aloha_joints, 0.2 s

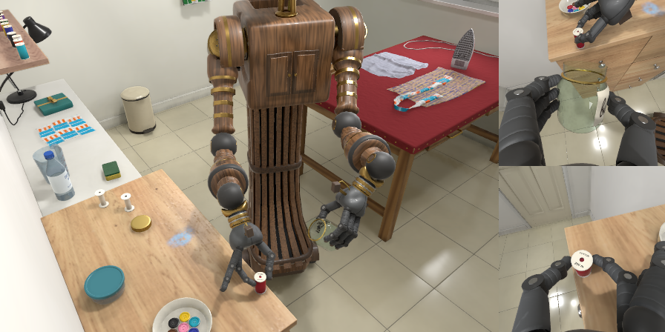R joints 31 7 73 -157 53 -110, 803 -249 50, 78 20 -59, 24 -97 0, 28, tips 0 -23 146, 23 102 129, 0 22 148, -23 99 132. L joints 45 -13 62 -149 83 -163, 735 -48 109, 28 -68 -68, -96 -19 -20, 67, tips 0 43 145, 23 -39 147, 0 -41 147, -23 -41 147. Torso joints 855. Camera 1424 -359 895, -79 12 -60, 17 99 -3
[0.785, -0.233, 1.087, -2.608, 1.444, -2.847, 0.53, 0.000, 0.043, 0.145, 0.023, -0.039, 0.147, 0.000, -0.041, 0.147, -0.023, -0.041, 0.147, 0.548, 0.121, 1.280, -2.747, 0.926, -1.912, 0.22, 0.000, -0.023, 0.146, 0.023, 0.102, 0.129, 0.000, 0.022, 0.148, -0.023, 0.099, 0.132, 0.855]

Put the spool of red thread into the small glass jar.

[0.780, -0.235, 1.098, -2.611, 1.449, -2.845, 0.41, 0.000, 0.010, 0.137, 0.023, -0.017, 0.143, 0.000, -0.020, 0.144, -0.023, -0.021, 0.144, 0.544, 0.123, 1.289, -2.746, 0.929, -1.910, 0.10, 0.000, -0.017, 0.142, 0.023, 0.098, 0.133, 0.000, 0.009, 0.142, -0.023, 0.099, 0.132, 0.855]
